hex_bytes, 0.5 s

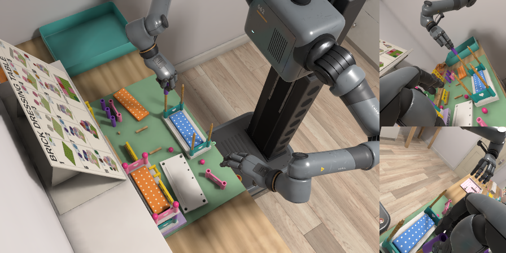R -12 1161 849, 2 100 -1, 74 -2 -68, 8, tips 17 34 123, 25 59 125, 6 58 124, -14 43 56. L 240 1167 522, -27 94 21, 74 35 -58, 96, tips 17 13 122, 29 -106 123, 6 -107 125, -18 -107 121. Base. Camera 1415, 5 86 50, 100 -6 0

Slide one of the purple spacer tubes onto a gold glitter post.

8027F888D800800800FFF800800800800800800800800800800800800800800800800800800000800800800800800800800800800800800800800800800
